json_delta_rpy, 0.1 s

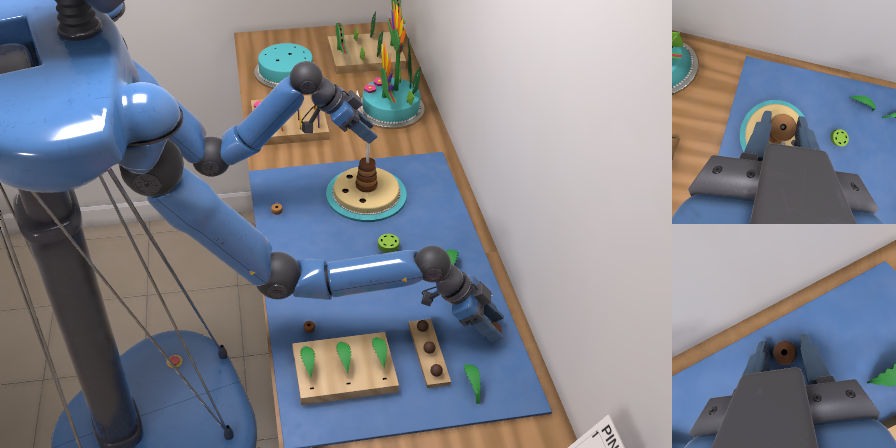R 694 -508 851, 56 -37 -74, -56 -83 -1, 45. L 640 21 1032, 64 -17 -75, -25 -97 1, 35. Base. Camera -82 -1389 2193, 30 67 -68, 91 -41 0

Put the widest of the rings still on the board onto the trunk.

{"right": {"position": {"x": -0.8, "y": 0.0, "z": -0.7}, "grip": 0.44}, "left": {"position": {"x": 0.5, "y": 0.3, "z": -8.7}, "grip": 0.33}}
